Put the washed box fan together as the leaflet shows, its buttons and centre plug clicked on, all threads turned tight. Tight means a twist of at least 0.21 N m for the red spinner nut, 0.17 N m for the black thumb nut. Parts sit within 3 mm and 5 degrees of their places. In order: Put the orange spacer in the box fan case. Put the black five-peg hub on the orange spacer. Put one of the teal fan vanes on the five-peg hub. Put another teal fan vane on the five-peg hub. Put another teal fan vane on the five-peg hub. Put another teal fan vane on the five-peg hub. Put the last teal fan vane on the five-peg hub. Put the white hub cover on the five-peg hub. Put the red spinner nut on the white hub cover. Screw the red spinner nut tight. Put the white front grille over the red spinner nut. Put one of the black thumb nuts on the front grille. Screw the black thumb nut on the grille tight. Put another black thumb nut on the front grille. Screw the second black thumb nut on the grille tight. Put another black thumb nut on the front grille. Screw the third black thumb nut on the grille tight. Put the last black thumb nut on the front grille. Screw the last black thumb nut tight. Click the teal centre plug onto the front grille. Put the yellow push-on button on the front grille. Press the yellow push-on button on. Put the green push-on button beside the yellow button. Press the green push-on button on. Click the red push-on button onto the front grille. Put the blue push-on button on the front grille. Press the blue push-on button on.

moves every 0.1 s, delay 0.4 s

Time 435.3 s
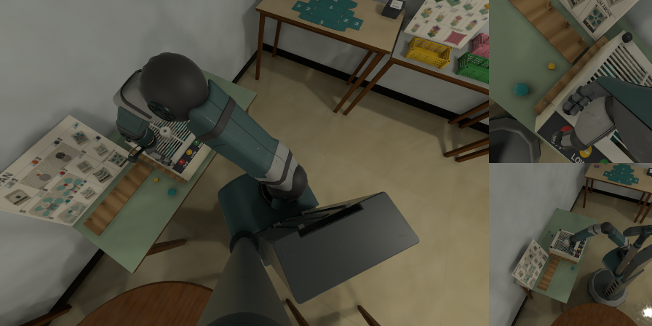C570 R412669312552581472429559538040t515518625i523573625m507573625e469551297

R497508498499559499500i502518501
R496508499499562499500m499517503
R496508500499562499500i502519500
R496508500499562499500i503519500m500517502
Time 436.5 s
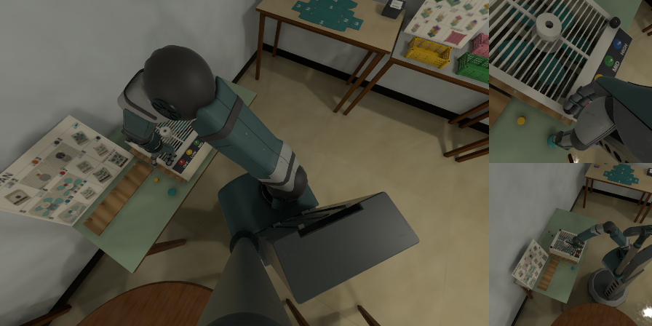C570 R404669311455579459557561555043t515518625i523575626m506576626e473547294

R502493499500479500500
R502497497500454500500i502505500m500504500
R502500496500442500500i499490501m500494499
R502500496500440501500i497484501m500489499
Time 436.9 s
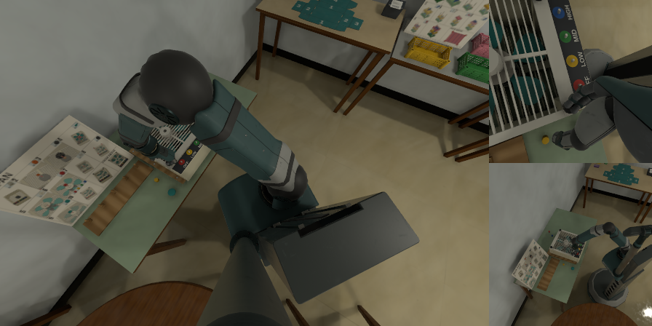C570 R403668314440580499580560502047t515518625i524580625m506580626e473547292

R504500496500440501500i497486500m500488498
R504500497500439500500m500491499
R505500498500439500500
R505500499500439500500i500499500
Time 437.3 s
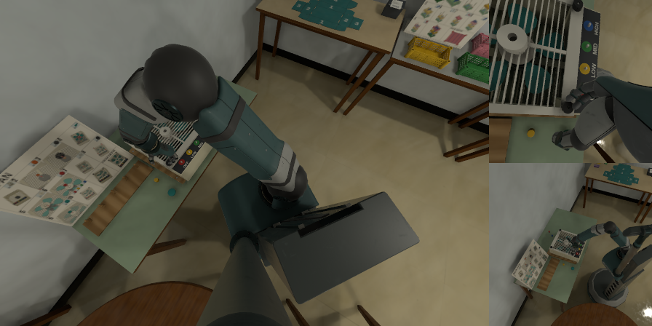C570 R404666312449580468568560542057t515518625i527591626m506589627e474546293

R505500501500440500500i500499500
R505500502500440500500
R505500503500439500500
R505500503500439500500
